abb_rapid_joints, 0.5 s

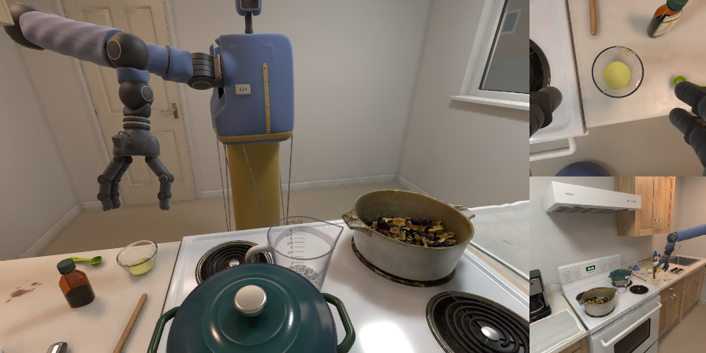R joints 118 55 -120 120 -71 -12 -106, 751 -364 167, 38 -9 -92, -21 -98 1, 113, tips 0 -69 176, 15 67 178, -15 67 178. Torso joints 760. Camera 1323 -110 464, -91 11 -41, 13 99 -4
MoveAbsJ [118.1,55.1,-120.2,120.4,-70.7,-12.4,-105.9], vmax, fine, tool0;
g_MoveTo 113.4;
Set_thumb [0.0,-68.7,176.4];
Set_index [15.2,67.3,178.5];
Set_middle [-15.2,67.1,178.4];
Set_torso [760.2];

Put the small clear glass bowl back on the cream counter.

MoveAbsJ [118.2,54.9,-120.1,120.3,-70.7,-12.3,-105.8], vmax, fine, tool0;
g_MoveTo 114.0;
Set_thumb [0.0,-69.0,176.4];
Set_index [15.2,67.7,178.4];
